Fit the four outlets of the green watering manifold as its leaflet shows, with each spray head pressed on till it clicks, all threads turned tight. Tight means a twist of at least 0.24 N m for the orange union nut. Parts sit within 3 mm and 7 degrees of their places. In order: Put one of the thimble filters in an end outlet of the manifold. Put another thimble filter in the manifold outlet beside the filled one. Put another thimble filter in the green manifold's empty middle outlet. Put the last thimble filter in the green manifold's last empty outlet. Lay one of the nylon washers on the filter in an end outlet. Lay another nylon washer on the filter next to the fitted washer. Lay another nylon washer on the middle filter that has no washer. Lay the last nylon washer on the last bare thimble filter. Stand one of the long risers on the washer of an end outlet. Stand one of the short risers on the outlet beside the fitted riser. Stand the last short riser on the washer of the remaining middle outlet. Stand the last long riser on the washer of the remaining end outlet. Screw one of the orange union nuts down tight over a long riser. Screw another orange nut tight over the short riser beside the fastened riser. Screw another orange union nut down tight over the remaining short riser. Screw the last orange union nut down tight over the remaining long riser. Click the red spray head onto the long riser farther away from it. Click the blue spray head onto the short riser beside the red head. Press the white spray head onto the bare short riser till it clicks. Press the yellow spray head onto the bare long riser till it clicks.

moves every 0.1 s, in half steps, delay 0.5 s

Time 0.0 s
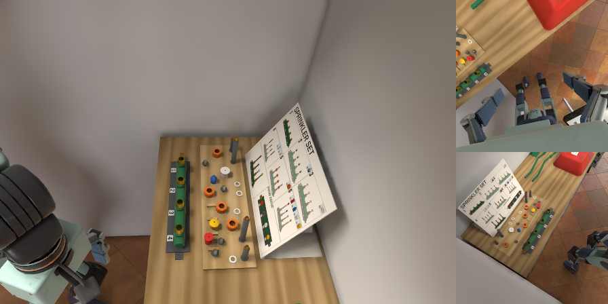C546 R447644300500600500470500405138e379546347

hold
B500502503
B502507512
B503514523
B504521534
B505527542
B505531548
B505533552
B506534554
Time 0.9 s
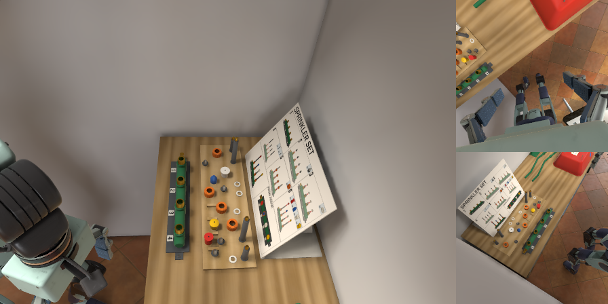C546 R449644303500600501472500404138e380546349

B506533552
B505530548
B504526541
B504520532
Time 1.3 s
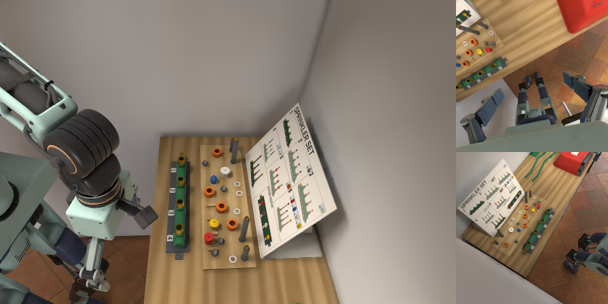C546 R460644328500600500485500401138e385546362

B503513522
B501506511
hold
hold
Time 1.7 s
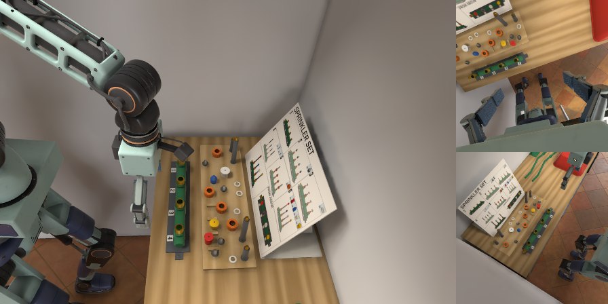C546 R469644361500600500502500400138e390546384

hold
hold
hold
R504516514500500500460
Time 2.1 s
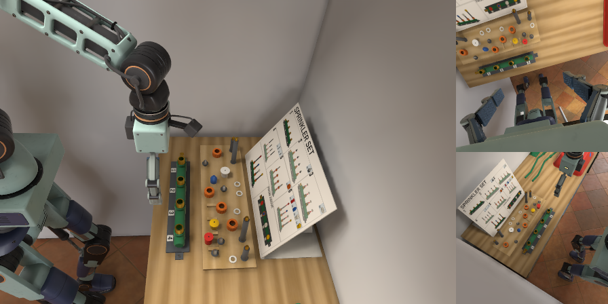C546 R471644369500600500507500400138e390546388

R509534531500500500460
R517550554500500500460
R522560571500500500460
R524564581500500500460
R525562583500498500460
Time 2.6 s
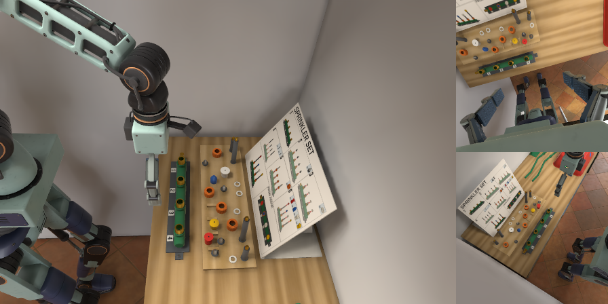C546 R471644368500600500506500400138e390546388

R523562584502498499460
R525562583501500497460
R526562585501500497468
R526560585
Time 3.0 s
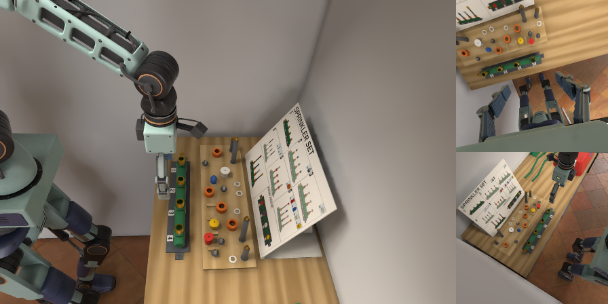C546 R475656381499600500506500400096e398549395

R525560583
R525562583e539540555
R524562586
R524562586
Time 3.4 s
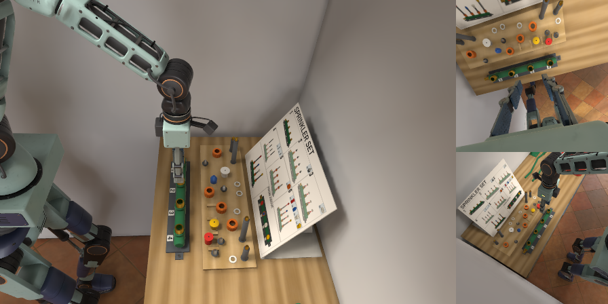C546 R480670399499600500507500400038e407554404

R525562583
R525562583502498499500
R524562581
R523562579
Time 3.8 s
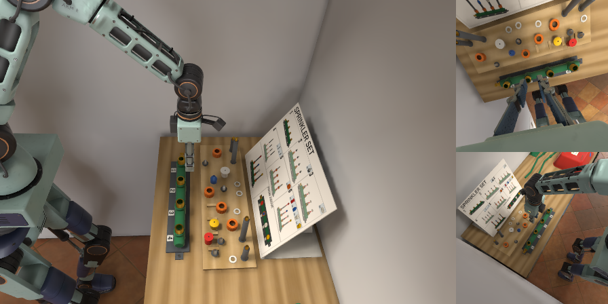C546 R485682415499600500507500400028e414561413

R520556567502500499500
R515546550
R509532527
R504520509
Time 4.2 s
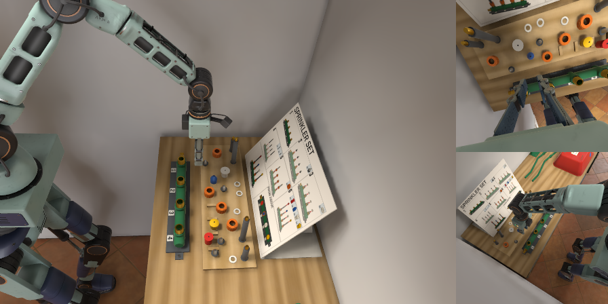C546 R491695434499600500507500400028e423572424

R501510502
R499504498
R499502498
hold
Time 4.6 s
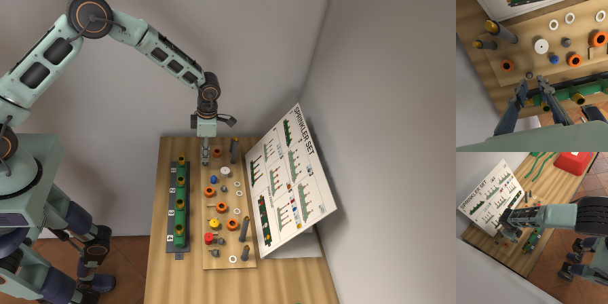C546 R495709449499600500508500400028e429585433

hold
hold
hold
R501512497
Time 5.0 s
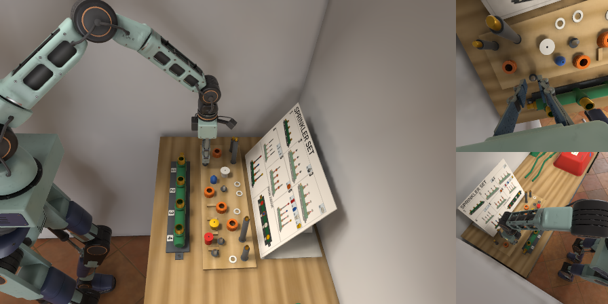C546 R495711450499600500508500400028e430585433

R501524497
R501524497
R500518500
R498512501
R498506501
R500502500
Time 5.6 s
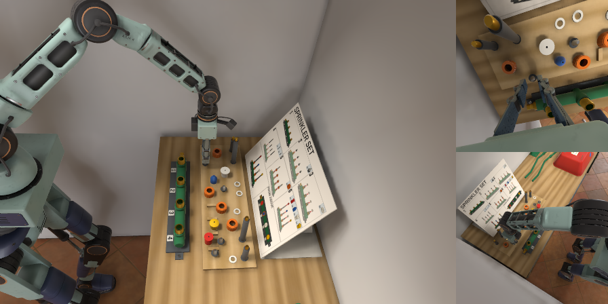C546 R495713449499600500508500400028e431587433

hold
R500500500500500500472
hold
hold
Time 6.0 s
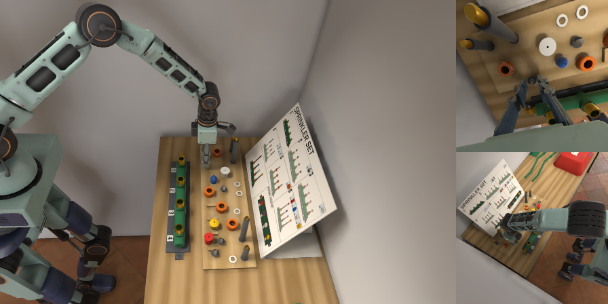C546 R495716449499600500508500400028e432588434

hold
hold
hold
hold
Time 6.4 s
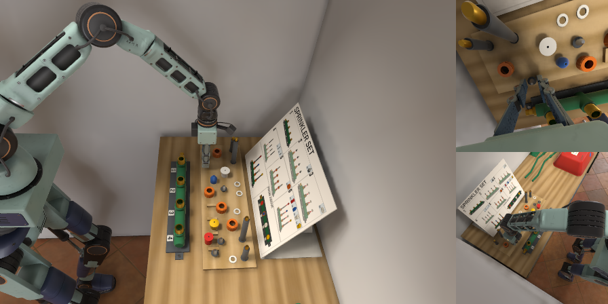C546 R495716449499600500508501400024e432588433

hold
R500478500
R497454499
R484434494e468458496
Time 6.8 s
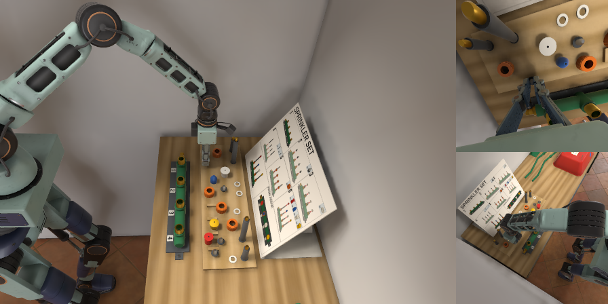C546 R495716449499600500508501400011e432588433

R468428487e455446491
R443432479498500501500
R422448470
R422472470
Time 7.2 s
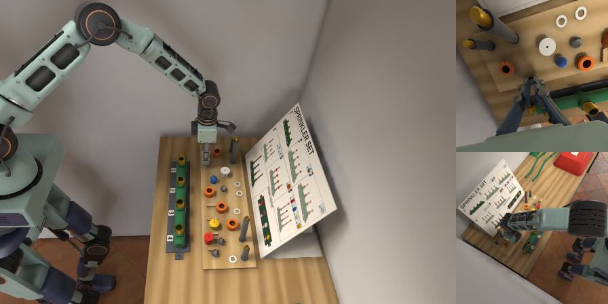C546 R496713449500600501508501400011e431587433

R434492474
R462508484
R487514495
R498512501
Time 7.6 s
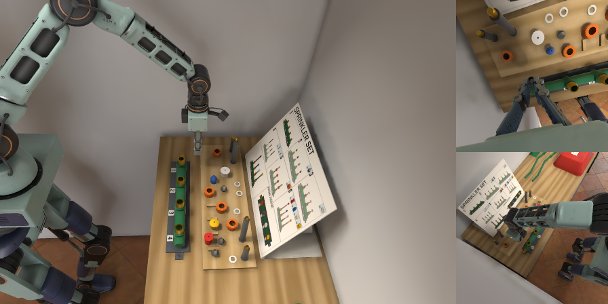C546 R486699446500600501508501400011e421575430

R500506500
R500502500
hold
hold
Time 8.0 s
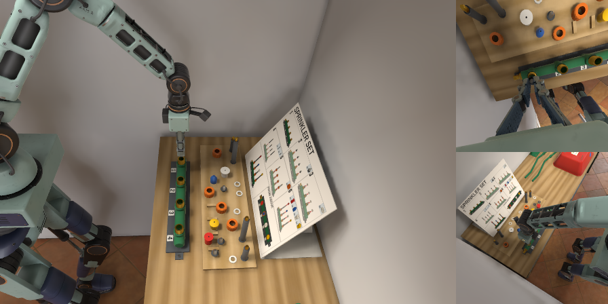C546 R474697441500600500508500400011e413566426

hold
R500510500
R500518500
R500520500
R500514500
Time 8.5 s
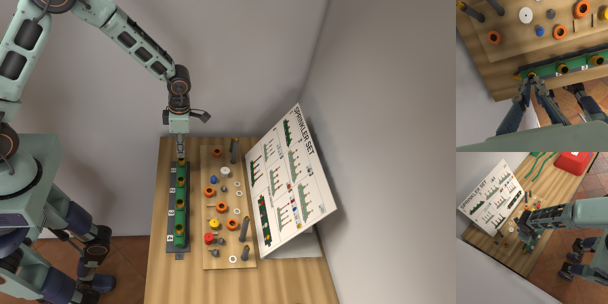C546 R475699441499600500508500400011e414567427

R500508500
R500504500
hold
hold
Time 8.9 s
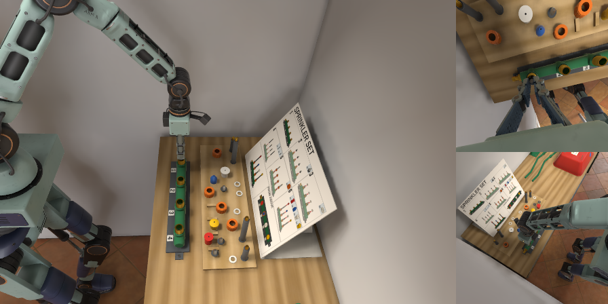C546 R475701441499600500508500400011e415568428

hold
R499500498500500500517
hold
R500500500
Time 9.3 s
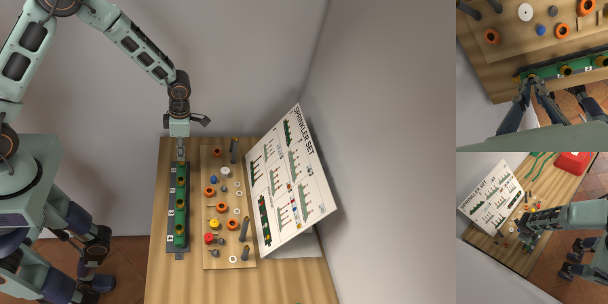C546 R475703441499600500508500400011e416569428

hold
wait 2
R500492500
R502476499
R510468493
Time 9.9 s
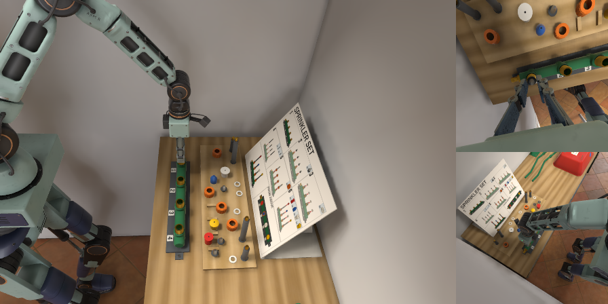C546 R474703441499600500508500400028e416569428

R529472485
R554486473
R577500460
R587514454
R588524451
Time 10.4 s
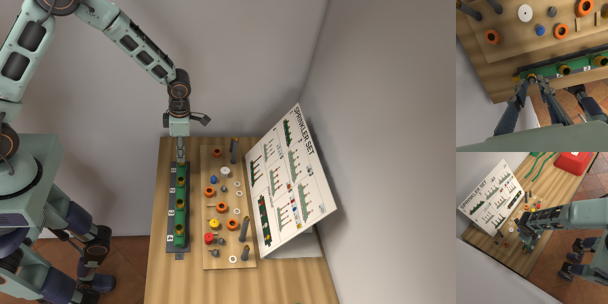C546 R475701441499600500508500400028e415568427

R587530454
R587534454e562556488
R576536459
R556536469
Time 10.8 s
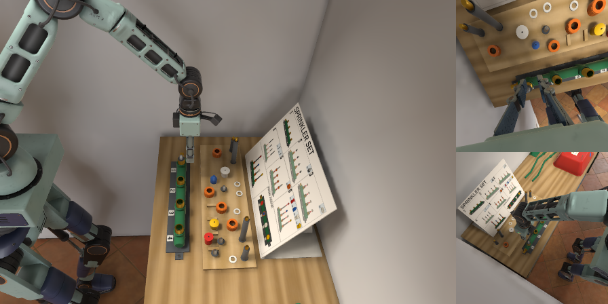C546 R485697435499600500508500400028e420570425

R534528483
R517520493
R504512498
R500508500
